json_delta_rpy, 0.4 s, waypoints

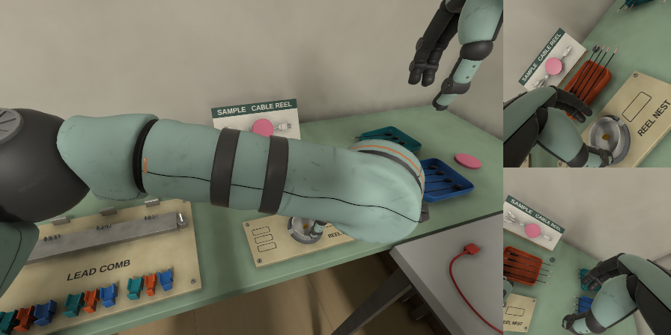R 504 -211 276, -1 1 -100, 97 -26 -1, 46, tips 13 10 105, 18 68 106, 3 68 105. L 517 -129 41, 1 0 -100, -99 -12 -1, 51, tips 12 -7 104, 18 -70 105, 3 -70 105. Base. Camera 286 -9 368, 74 -7 -67, -7 -100 3

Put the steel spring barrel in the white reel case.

{"right": {"position": {"x": 81.9, "y": 1.3, "z": -58.2}, "rotation": {"roll": -0.3, "pitch": -0.3, "yaw": -14.5}, "grip": 0.43, "thumb": {"thumb_x": 0.3, "thumb_y": 9.0, "thumb_z": -0.7}, "index": {"index_x": 0.0, "index_y": -6.9, "index_z": -0.3}, "middle": {"middle_x": 0.0, "middle_y": -5.4, "middle_z": -0.4}}, "left": {"position": {"x": 43.9, "y": 65.1, "z": 25.3}, "rotation": {"roll": 0.0, "pitch": 0.1, "yaw": 9.5}, "grip": 0.72, "thumb": {"thumb_x": 0.0, "thumb_y": 2.5, "thumb_z": 0.0}, "index": {"index_x": 0.0, "index_y": -4.7, "index_z": 0.0}, "middle": {"middle_x": 0.0, "middle_y": -3.7, "middle_z": 0.0}}, "base": {"forward": 0.1, "left": -0.1, "turn_left": 0.0}}
